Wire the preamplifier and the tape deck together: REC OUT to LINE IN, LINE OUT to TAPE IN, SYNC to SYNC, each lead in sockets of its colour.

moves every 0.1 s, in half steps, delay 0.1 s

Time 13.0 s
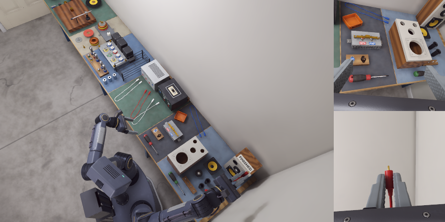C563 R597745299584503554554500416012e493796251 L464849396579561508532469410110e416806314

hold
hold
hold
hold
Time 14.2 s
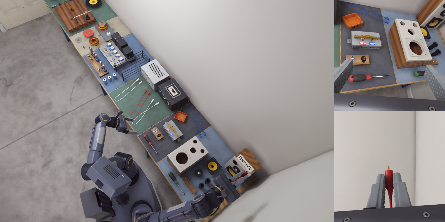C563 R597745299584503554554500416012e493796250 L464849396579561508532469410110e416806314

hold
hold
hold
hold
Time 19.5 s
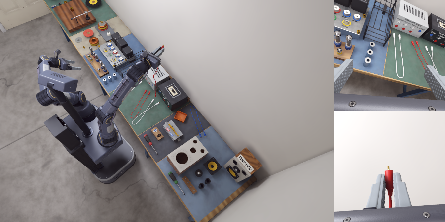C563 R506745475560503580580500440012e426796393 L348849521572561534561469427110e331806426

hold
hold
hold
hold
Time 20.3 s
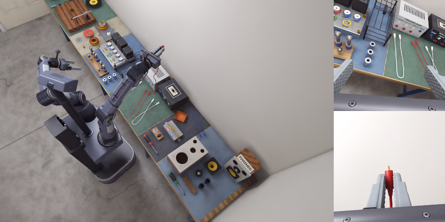C563 R506745475560503580580500440012e426796393 L348849520572561534561469427110e331806426

hold
hold
hold
hold
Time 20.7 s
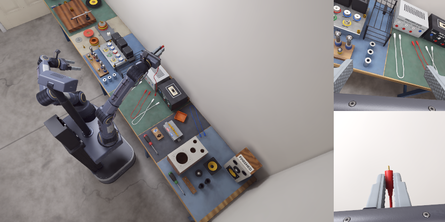C563 R506745475560503580580500440012e426796393 L348849520572561534561469427110e331806426

hold
hold
hold
hold
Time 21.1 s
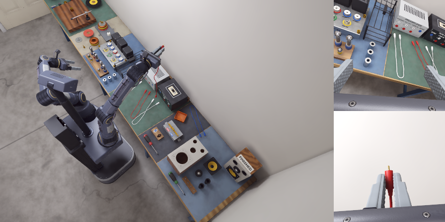C563 R506745475560503580580500440012e426796393 L348849520572561534561469427110e331806426

hold
R501502494500506500500
R504504486500512500500
R505508481500514500500
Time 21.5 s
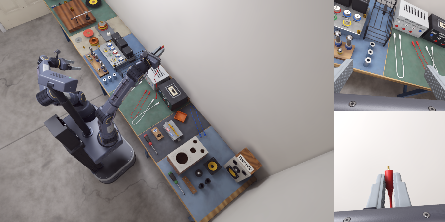C563 R507745474563503578578500437012e424796392 L348849520572561534561469427110e331806426

R508512477500512500500
R509512477500512500500e477498492
R509512477500514500500e474498500
R507512479498514500500e471498506
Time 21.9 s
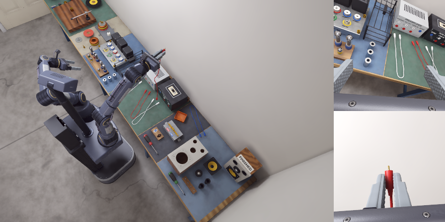C563 R509748469570503572572500430012e419795390 L348849520572561534561469427110e331806426

R506512477500514500500e468498509
R506512475500514500500e466500513
R508510475500514500500e469500516
R508512475500514500500e471500518
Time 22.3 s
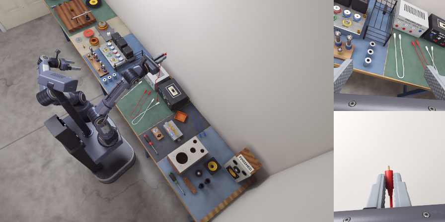C563 R510750464577503564564500423012e412795392 L348849520572561534561469427110e331806426

R508512477500514500500e471502518
R508512477500514500500e473502520
R508514477500512502500e473502520
R504530484498508502500e472504514
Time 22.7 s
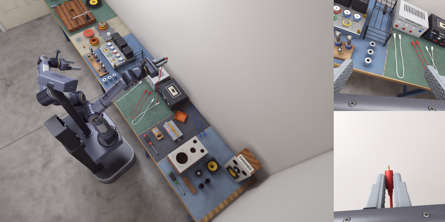C563 R512753459583503556556500417012e406796396 L348849520572561534561469427110e331806426

R501550492495504503500e470504510
R501576496495500509500e462506512
R500596498494500511500e459508518
R501606496492500511500e462510511
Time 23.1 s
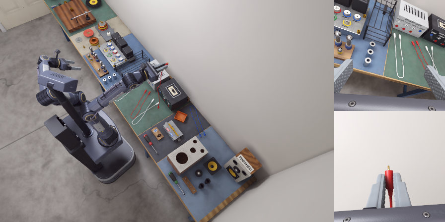C563 R513769457584510553554500416012e398797399 L348849520572561534561469427110e331806426

R499610496492500513500e470508500
R497610493492500513500e474506500
R492610489492500513500e472506498
R475600480492500513500e460510494
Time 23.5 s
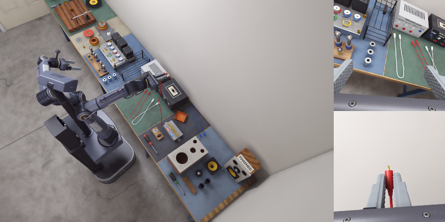C563 R512793456583520553554500416012e392799398 L348849520572561534561469427110e331806426

R456592469492500511500e446518496
R441582461492500511500e434524492
R436576458492500513500e434526480
R434574456492500513500e436530478
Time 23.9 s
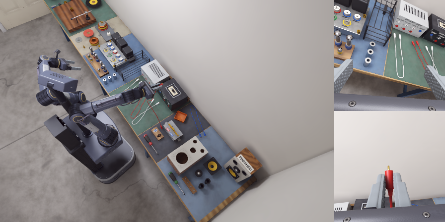C563 R502810449581529551554500416012e379803395 L348849520572561534561469427110e331806426

R434576456492500513500e434536480
R437576460492500513500e440536485
R441584465492500513500e445536488
R457594477492500513500e460528498
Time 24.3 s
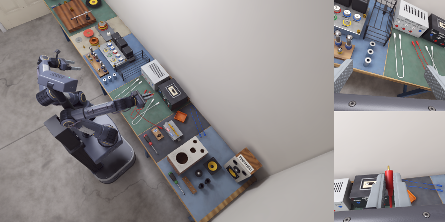C563 R486830439577540550554500416012e365811391 L348849520572561534561469427110e331806426

R475602494492500513500e483512504
R500604514490500513500e518488505
R518600531492500513500e547466507
R531594539492500513500e573454515
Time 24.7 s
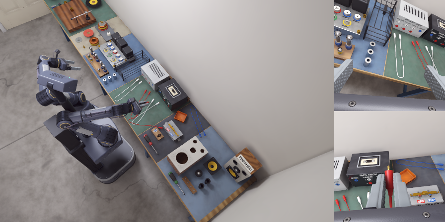C563 R484849440574549547554499416012e368810392 L348849520572561534561469427110e331806426

R538592544492500511500
R539590548494500511500
R540586546494500511500
R538584544492500511500
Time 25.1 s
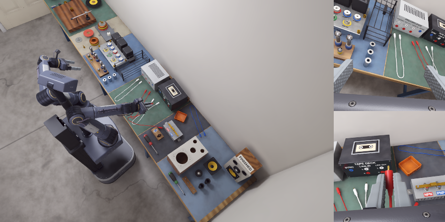C563 R491870450569558544553500416012e391799396 L348849520572561534561469427110e331806426

R536578544495500509500
R532572541495498509500
R531566537497498510500
R531566537497500510500
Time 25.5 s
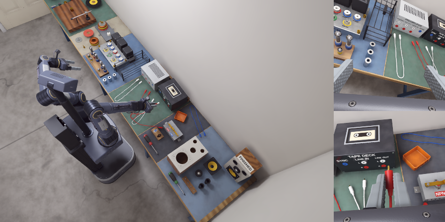C563 R499887459564565540554499416012e416796403 L348849520572561534561469427110e331806426

R533568537495500509500
R532572541495500509500
R534580543494500511500
R536588544494498511500
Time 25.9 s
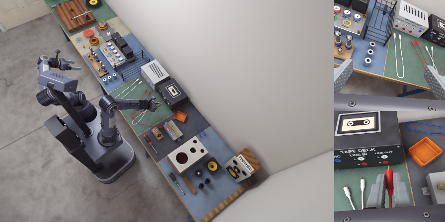C563 R505903468560571537553500415012e435802417 L348849520572561534561469427110e331806426

R535594538494498511500
R530596529492500511500
R523582520495500509500
R516570513e556546529
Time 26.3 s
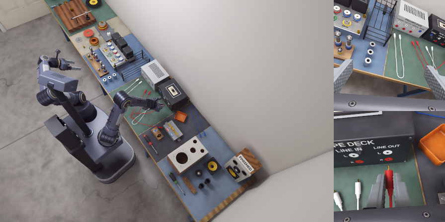C563 R513925476553578533553499415012e451813429 L348849520572561534561469427110e331806426

R513554506500500502500e548538515
R509542505e539530508
R504524503e524518504
R500508500e510506501
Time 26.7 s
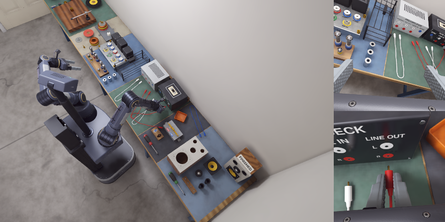C563 R515935477552579533553500415012e459820431 L348849520572561534561469427110e331806426

Re502500500
hold
hold
hold
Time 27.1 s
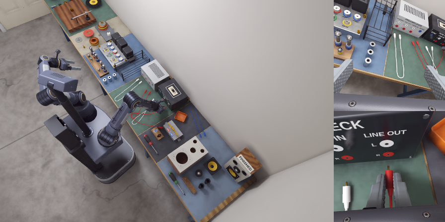C563 R515935477552579533553500415012e459820431 L348849520572561534561469427110e331806426

hold
R500496498
hold
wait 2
R506500503
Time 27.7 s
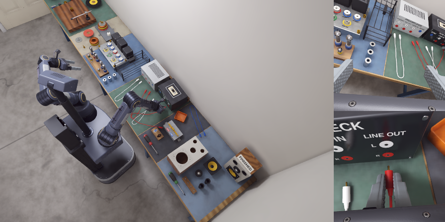C563 R515935477552579533553500415012e459820431 L348849520572561534561469427110e331806426

R511500506
R513500506
R511498506
R508498503
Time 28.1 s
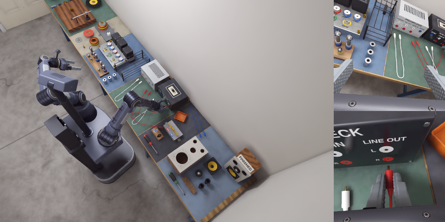C563 R518935478552579533553500415012e459821433 L348849520572561534561469427110e331806426

R506498503
R506498503
R507498505
R511500508
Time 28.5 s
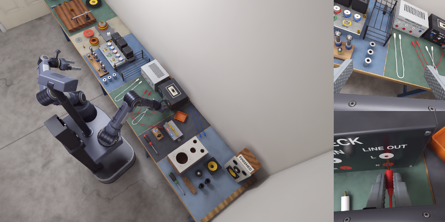C563 R520935479552579533553500415012e459821434 L348849520572561534561469427110e331806426

R515500508
R517498511
R519498511
R519498511
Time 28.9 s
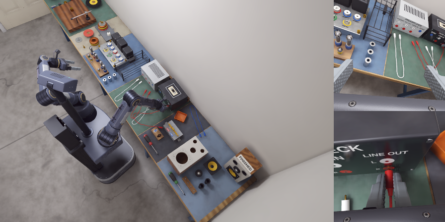C563 R521935480551580532553500415012e458822436 L348849520572560534561469427110e331806426

R517498509
R509500505
R502500500
hold
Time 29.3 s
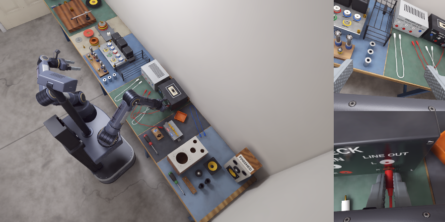C563 R521935480552579532553500415012e459822435 L348849520572561534561469427110e331806426

R502500500
hold
hold
R502500500500498500510
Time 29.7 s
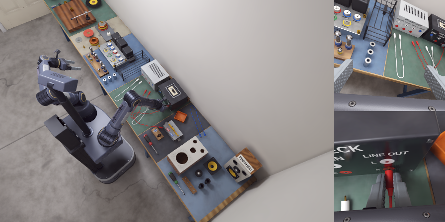C563 R521935480552579533553500415012e459822435 L348849520572561534561469427110e331806426

R502500500500500500508
hold
hold
R491500495
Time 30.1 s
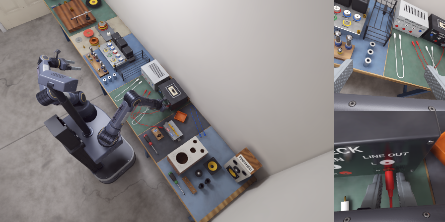C563 R521935480552579532553500415020e459822435 L348849520572561534561469427110e331806426

R480502487
R474504482
R476510482
R482510487
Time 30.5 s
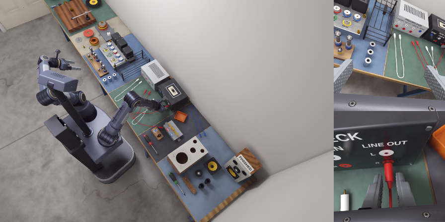C563 R517936478552579533553500415020e461821432 L348849520572561534561469427110e331806426

hold
hold
hold
R498498500500500500480
hold
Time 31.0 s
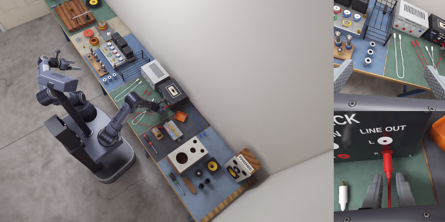C563 R516937477552579532553500415020e461821431 L348849520572561534561469427110e331806426

hold
hold
hold
hold
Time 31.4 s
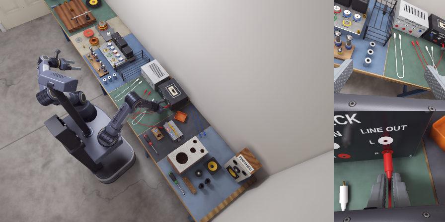C563 R515937477552579532553500415006e461821431 L348849520572561534561469427110e331806426

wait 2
R502498498
R504496501
R510496503
R515496508
R521496511
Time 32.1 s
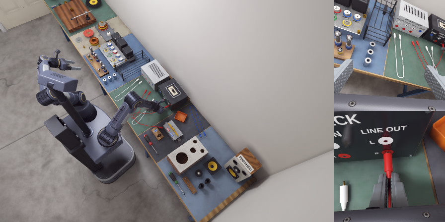C563 R515937477551580532554500416006e461821432 L348849520572561534561469427110e331806426

R526494514503500496500
R528494514
hold
R521496511
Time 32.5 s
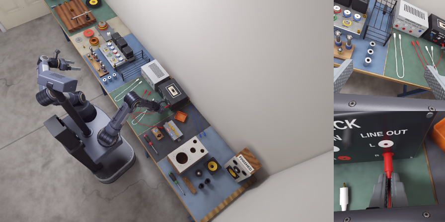C563 R516937477550580532554500416006e460822433 L348849520572560534561469427110e331806426

R517498509
R510498503
R500498498e501498494
R498496498e498498498
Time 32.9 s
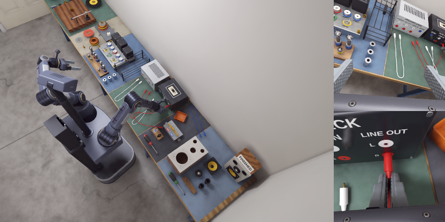C563 R516937477551579533554500416006e461821432 L348849520572561534561469427110e331806426

hold
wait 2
R498496498500500500519
hold
hold
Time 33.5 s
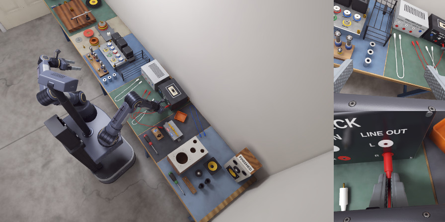C563 R516937477551579533554500416006e461821432 L348849520572561534561469427110e331806426

hold
hold
hold
R498500500
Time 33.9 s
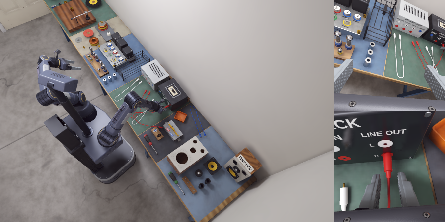C563 R516937477552579533554500416025e461821432 L348849520572561534561469427110e331806426

hold
R495490495500500498500
R485474490
R463466492503500496504
R434468506507498491500
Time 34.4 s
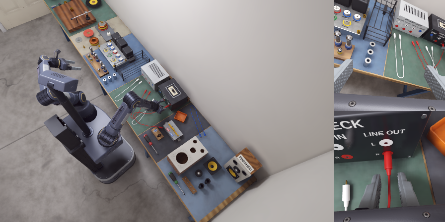C563 R512933476553578534554500416025e457817430 L348849520572561534561469427110e331806426

R418478524508496487509
R413490540508496487500
R431504542508498489500e489512531
R458514536507498491500
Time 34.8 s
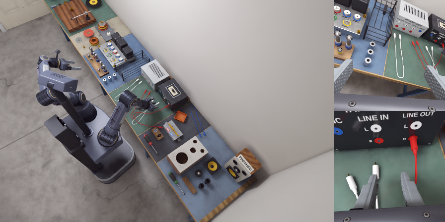C563 R494931485559570540556500417034e453816433 L348849520572561534561469427110e331806426

R485516520505500495500
R495508509
hold
hold
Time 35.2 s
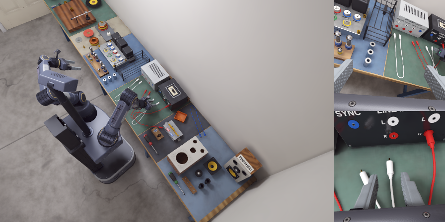C563 R493933487561568541556500417034e454819436 L348849520572561534561469427110e331806426

hold
R515514506500500500495
R530528515500498500491
R532532519e532534513
R528530516e536534505
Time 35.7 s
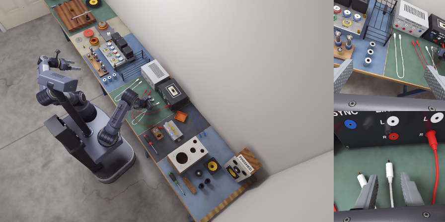C563 R497937489560568541556500417034e458824438 L348849520572561534561469427110e331806426

R519528511e530530504
R511522506e519524507
R504510503e507512505
R500502498e502502502
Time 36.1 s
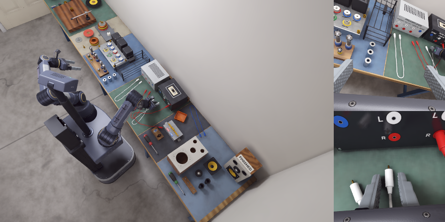C563 R501942492560568541556500417025e462829440 L348849520572561534561469427110e331806426

hold
R498498498498500500475
hold
R498498500500500500500
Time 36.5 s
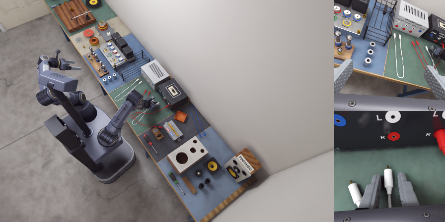C563 R501942491560569541557499418025e462829440 L348849520572561534561469427110e331806426

hold
hold
hold
hold
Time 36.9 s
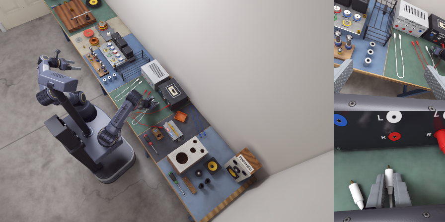C563 R501942492560569541557500418011e462829440 L348849520572561534561469427110e331806426

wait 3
R499478492
R501456482
R505434464500502500500
R514424449500504500500
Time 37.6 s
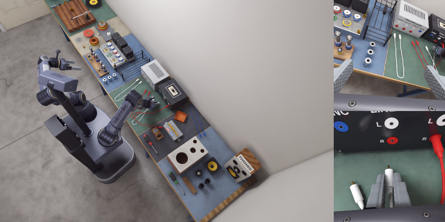C563 R501936489560568541556500417011e460822434 L348849520572561534561469427110e331806426

R537442441502504500500
R561468444502504500500
R562488463
R545498484500502498500
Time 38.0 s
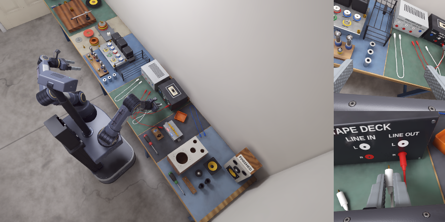C563 R511926477561568540554501416011e462816421 L348849520572561534561469427110e331806426

R523500495
hold
hold
hold
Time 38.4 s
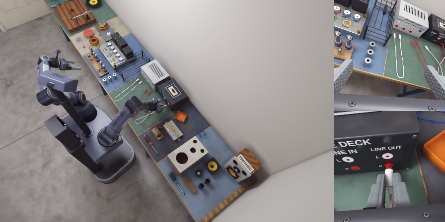C563 R515926477562568539553500415011e463817421 L348849520572561534561469427110e331806426

hold
hold
R498500500
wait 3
R507496505
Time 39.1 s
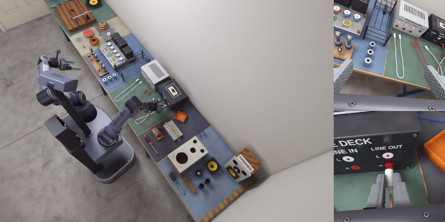C563 R515926477562568539553500415011e463817421 L348849520572561534561469427110e331806426

R515496508
R515498508
R513498506
R509498505
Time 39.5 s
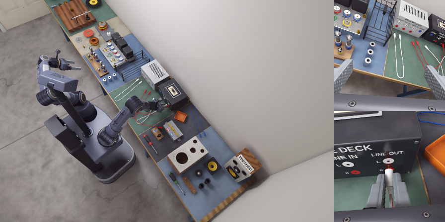C563 R518926479562568539553500415011e464818422 L348849520572561534561469427110e331806426

R509498505
R511498508
R515498510
R520496513
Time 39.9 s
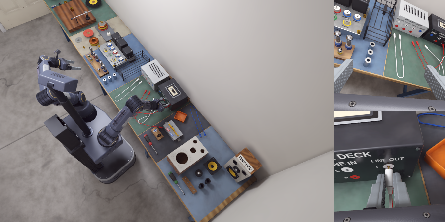C563 R520926480562568539553500415011e464818423 L348849520572561534561469427110e331806426

R524496514
R522494513
R513496508
R504496503e500502502
